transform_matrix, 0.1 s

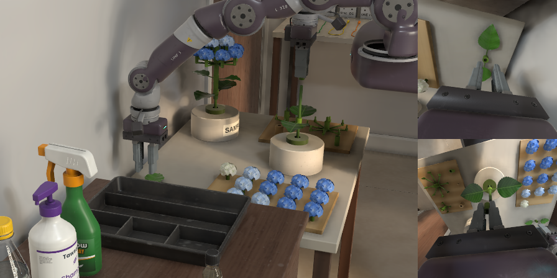R 277 -4 977, -1 -1 -100, 0 100 -1, 13. L 586 275 782, 0 -1 -100, 100 1 0, 24. Base. Camera 1 1646 1446, 28 -89 -37, -95 -31 2
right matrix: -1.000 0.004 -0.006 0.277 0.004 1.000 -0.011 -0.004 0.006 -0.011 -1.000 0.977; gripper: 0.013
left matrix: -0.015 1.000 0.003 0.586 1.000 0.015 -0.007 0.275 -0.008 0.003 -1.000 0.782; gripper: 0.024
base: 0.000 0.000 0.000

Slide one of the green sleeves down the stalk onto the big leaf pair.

right matrix: -1.000 0.003 -0.007 0.277 0.003 1.000 -0.005 0.007 0.007 -0.005 -1.000 0.967; gripper: 0.000
left matrix: -0.015 1.000 0.002 0.586 1.000 0.015 -0.008 0.275 -0.008 0.002 -1.000 0.782
